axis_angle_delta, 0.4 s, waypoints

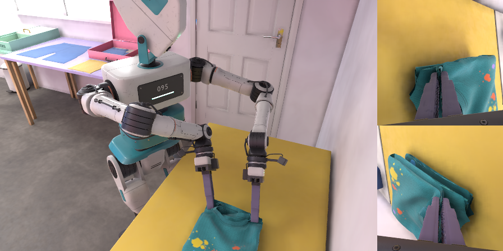R 496 -45 64, 63 -34 -70, -37 65 -66, 6. L 625 34 64, 48 -48 -74, 37 -65 66, 6. Base. Camera 967 -491 811, -67 50 -54, 61 80 -1

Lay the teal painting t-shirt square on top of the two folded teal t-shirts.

right position: 0.0 0.3 0.0; rotation: 0.71 0.69 -0.17 3.1; gripper: 2.1
left position: -0.2 0.1 0.0; rotation: 0.86 0.52 0.00 2.7; gripper: 1.1
base: 0.0 0.0 0.0
